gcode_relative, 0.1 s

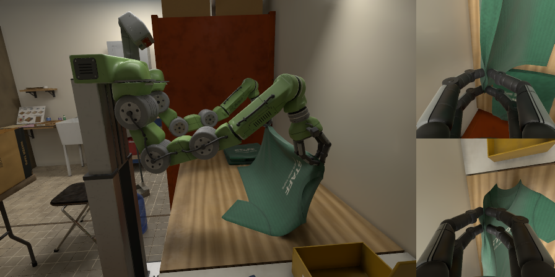R 658 -291 276, 40 -3 -92, -91 5 -40, 0, tips 18 -10 145, 18 7 144, -18 7 144, -18 -9 145. L 693 314 276, 40 -2 -92, -92 5 -40, 1, tips 18 10 144, 18 -7 144, -18 -8 145, -18 7 144. Base. Camera 278 -934 533, 5 97 -25, 100 -6 -5

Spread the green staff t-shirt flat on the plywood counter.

T1 G91 G1 X5.7 Y-0.3 Z12.9 A-0.3 B-1.2 C0.2 S0.0
T2 G91 G1 X3.5 Y0.5 Z12.8 A0.1 B-1.5 C0.3 S0.0
